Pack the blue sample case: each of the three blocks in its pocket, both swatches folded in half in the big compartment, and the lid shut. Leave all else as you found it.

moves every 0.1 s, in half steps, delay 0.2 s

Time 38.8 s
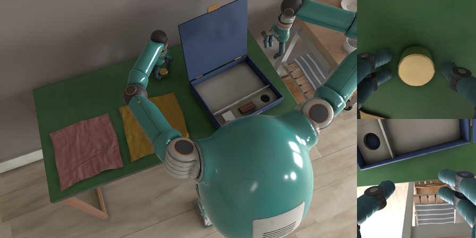C563 R594732450500600500468500595050t500466645i512533647m488533646e660676414 L472780460500600500571500571054t500536646i512465647m488465647e452722388

Lt500495500i500505500m500505500
Lt500495500i500505500m500505500
Lt500495500i500505500m500505500
Lt500495500i500505500m500505500
Lt500499500i500505500m500505500
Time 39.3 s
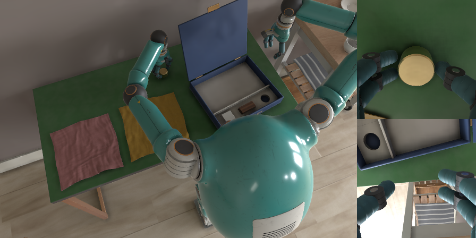C563 R594732450500600500468500595050t500466645i512533647m488533646e660676414 L472780460500600500571500571041t500529646i512471647m488471647e452722388

Lt500501500i500505500m500501500
Lt500487496i500508497m500509497
Lt500474490i500516494m500517494
Lt500466484i500523491m500524491
R503500502 L500494500t500468485
R518500509 L500472500m500525491
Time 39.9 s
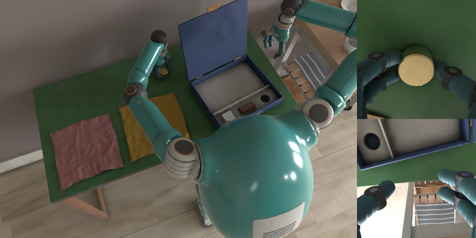C563 R594732450500600500468500595050t500466645i512533647m488533646e660676414 L472780460500600500571500571033t500526645i512477646m488475646e452722388

R536500519 L501444496t500469486
R548500526 L507416478
R554502528 L512404454
R549500525 L519428422
R541500521 L527464395
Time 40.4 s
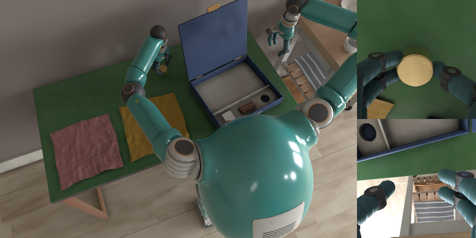C563 R602732455500600500468500595050t500466645i512533647m488533646e664678411 L473767456500600500571500571032t500525645i512477646m488475646e447715385

R523500513 L535486381
L546494379
L565498391e475488471
R500500500 L587498408e498484499
L607498435e529496532
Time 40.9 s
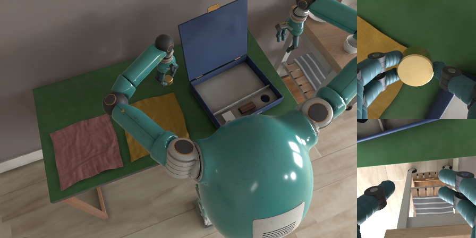C563 R610732459500600500468500595050t500466645i512533647m488533646e665679409 L481759431500600501571499571032t500525645i512477646m488475646e435715373

L622500462496500499500e557508561
L628498484e576488572
L629498495e586478572
L628496499e596484568
L628500499e604496561
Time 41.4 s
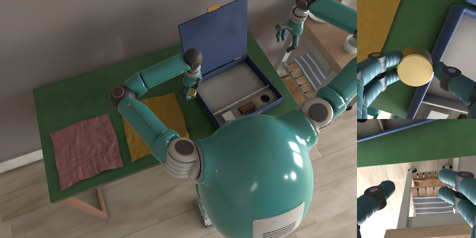C563 R610732459500600500468500595050t500466645i512533647m488533646e665679409 L510759416500600500571500571032t500525645i512477646m488475646e445712383

L628498499
L628496499
L627496501
L627498501
L628498499
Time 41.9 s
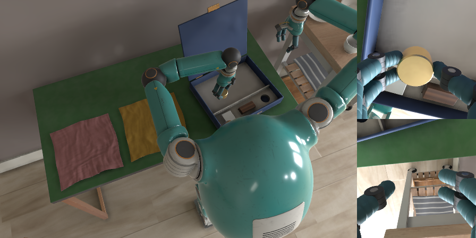C563 R610732459500600500468500595050t500466645i512533647m488533646e665679409 L549758416500600500571501571032t500525645i512477646m488475646e481709401

L628496499
L628496499
L624500501
L604514501
L577532501
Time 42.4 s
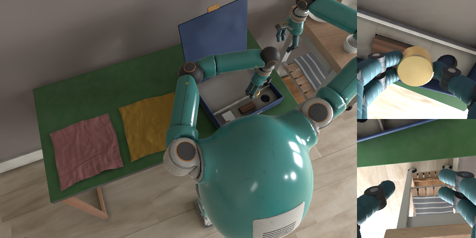C563 R610732459500600500468500595050t500466645i512533647m488533646e665679409 L581758417499600499571501571032t500525645i512477646m488475646e509707402

L544544501
L516546502
L502528501
L498510499
L501508498
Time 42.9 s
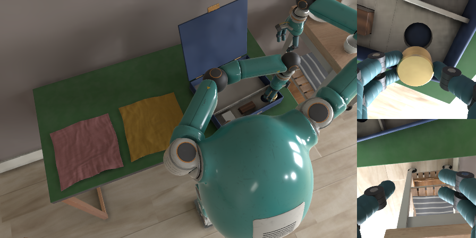C563 R609732459500600500468500595050t500466645i512533647m488533646e665679409 L599768417500600500570500571032t500525645i512477646m488475646e528710397

hold
L498508499
L491518508
L481528521500500503500
L480536523
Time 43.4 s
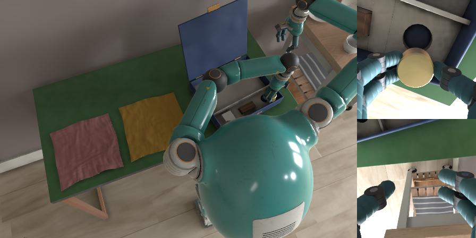C563 R609732459500600500468500595050t500466645i512533647m488533646e665679409 L599768417500600500571500571032t500525645i512477646m488475646e527711397

L486528515
L492516507
hold
hold
Lt500470487i500524491
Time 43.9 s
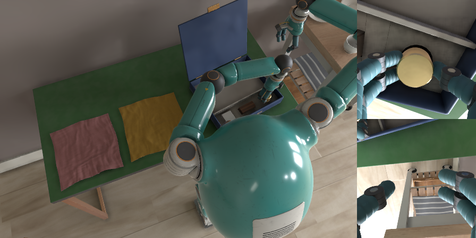C563 R610732459500600500468500595050t500466645i512533647m488533646e665679409 L595775421499600500571501571032t500525645i512477646m488475646e526714397

L500498500
L500498503500500503500
L500500503
L500502500
L500504500
L500508500
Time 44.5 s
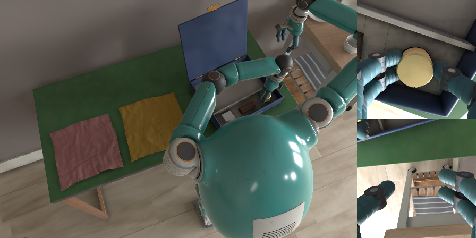C563 R610732459500600500468500595050t500466645i512533647m488533646e665679409 L596776422498600500571502571032t500525645i512477646m488475646e526714397

L500510500
L500510500
L500508500
L500498500
hold
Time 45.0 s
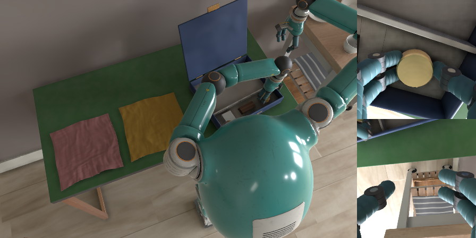C563 R609732459500600500468500595050t500466645i512533647m488533646e665679409 L596778422498600500570501571032t500525645i512476646m488475646e527715397

L501498498
hold
hold
hold
hold
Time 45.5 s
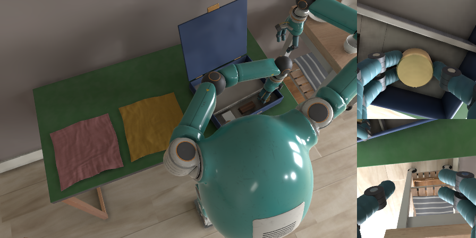C563 R610732459500600500468500595050t500466645i512533647m488533646e665679409 L596778422498600500571502571032t500525645i512477646m488475646e527715397

L500496500
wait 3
Rt500494500i500506500m500506500 L500500500t500484495i500513496m500514496
Lt500499500i500501500m500501500
Lt500501500i500499500m500499500
Rm500502500 Lt500502500i500498500m500498500
Lt500503500i500497500m500497500
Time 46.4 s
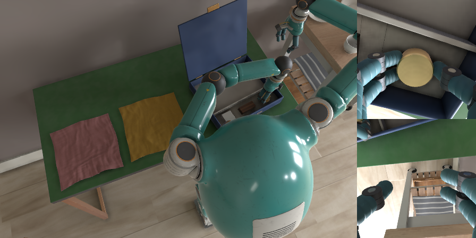C563 R610732459500600500468500595059t500461645i512538647m488538647e665679409 L596777422498600500571502571034t500526645i512475647m488474647e527715397

Lt500504500i500494500m500496500
Lt500504500
Li500497500
hold
hold
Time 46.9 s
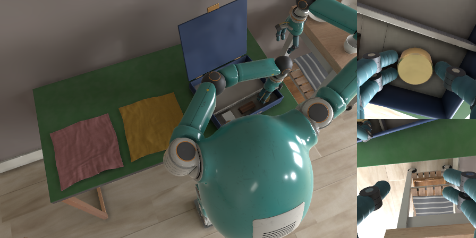C563 R610732459500600500468500595061t500460645i512539647m488539646e665679409 L596777422498600500571502571045t500531645i512469647m488469647e527715397

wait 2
L500486500
L500460500
L491430498500498500500
L476406495
R488502493 L446414489500492500500
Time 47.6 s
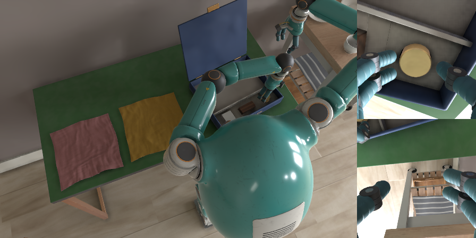C563 R610732459500600500468500595061t500460645i512539647m488539646e665679409 L595771422498600500570502571046t500532645i512469647m488469647e526713397

R463506482 L406448482500482500500
R434512468 L381478475498476499500
R407516454 L371496472498474499500
R391520445500502500500 L371502472497474500500
R383522442e435480546 L371502472499476502500
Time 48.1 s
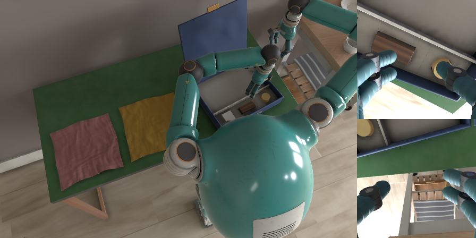C563 R596734452500600500468500595061t500460645i512539647m488539646e661678414 L570756416499600501558500582046t500532645i512469647m488469647e498705403

R383520442 L372500473499476502500e376516479
R383520442 L371502472497476500500
R383522442 L372504471497476500500
R383520442e394486540 L373500472499476502500
R385520440502502501500e387486533 L375500470499476502500
